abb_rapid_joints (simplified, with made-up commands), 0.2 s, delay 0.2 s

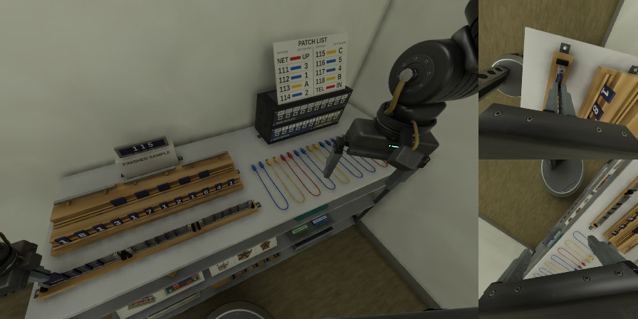R joints 142 43 -112 141 -70 35 -155, 349 -263 406, 0 0 -100, 30 95 0, 110. L joints 95 89 -124 117 -64 -12 45, 288 544 92, 0 0 -100, 94 34 0, 4. Torso joints 893. Camera 129 -5 709, 68 -4 -73, -6 -100 0
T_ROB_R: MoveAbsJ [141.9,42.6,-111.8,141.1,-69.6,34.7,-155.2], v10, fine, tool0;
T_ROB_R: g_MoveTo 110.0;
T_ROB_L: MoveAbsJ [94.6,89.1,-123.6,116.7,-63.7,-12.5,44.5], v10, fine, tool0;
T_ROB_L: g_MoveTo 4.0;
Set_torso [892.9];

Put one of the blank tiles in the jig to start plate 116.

T_ROB_R: MoveAbsJ [141.9,42.6,-111.8,141.1,-69.6,34.7,-155.1], v10, fine, tool0;
T_ROB_L: MoveAbsJ [91.9,87.8,-125.2,114.9,-59.1,-13.3,43.4], v60, fine, tool0;
T_ROB_L: g_MoveTo 0.4;
